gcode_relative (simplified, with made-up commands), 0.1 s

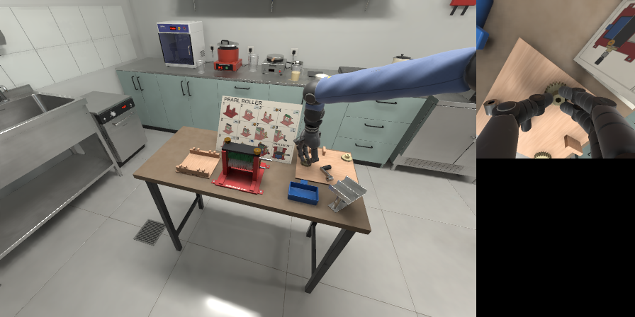R 890 -321 41, 5 -13 -99, 94 33 1, 10, tips 0 -16 174, 15 14 176, -15 19 177. Base. Head 2 39. Camera 144 -3 649, 77 3 -63, 4 -100 0

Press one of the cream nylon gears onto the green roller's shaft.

G91 G1 X-2.9 Y3.4 Z8.6 A2.0 B0.6 C-0.7 S0.0
M100 (thumb) 0.0 -3.0 2.0
M100 (index) 0.0 2.4 1.0
M100 (middle) 0.0 1.9 1.5
